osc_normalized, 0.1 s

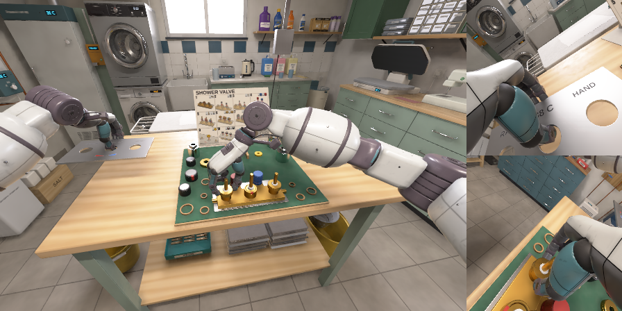R 658 -63 75, -1 -1 -100, -18 98 -1, 23, tips 21 28 153, 23 88 155, 8 55 90. L 925 346 141, 19 0 -98, -98 0 -19, 50, tips 22 -23 153, 30 -93 155, 6 -94 155. Base. Head -10 33. Camera 240 -14 478, 83 -14 -55, -17 -99 0

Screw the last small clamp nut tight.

[-0.001, 0.000, 0.006, 0.008, 0.003, -0.244, 0.88, 0.000, 0.006, 0.000, 0.000, 0.000, 0.000, 0.000, 0.000, -0.011, 0.000, 0.000, 0.000, 0.000, 0.000, 0.000, 0.41, 0.000, 0.000, 0.000, 0.000, 0.000, 0.000, 0.000, 0.000, 0.000, 0.000, 0.000, 0.000, 0.000, 0.000]
